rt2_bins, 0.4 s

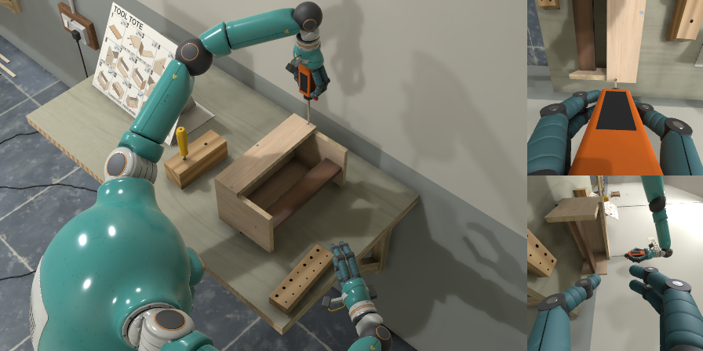R 503 -91 217, -2 100 1, 0 -1 100, 40, tips 0 -29 146, 12 28 147, -12 28 146. L 580 384 325, 3 1 -100, -52 86 -1, 35, tips 0 26 144, 12 -26 146, -12 -26 146. Base. Camera 120 -968 1605, 15 64 -76, 96 -27 -3

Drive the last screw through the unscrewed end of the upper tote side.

0 128 128 128 128 128 128 174 128 128 128 128 128 128 128 128 128 128 128 124 128 128 128 215 128 128 128 128 128 128 128 128 128 128 128 128
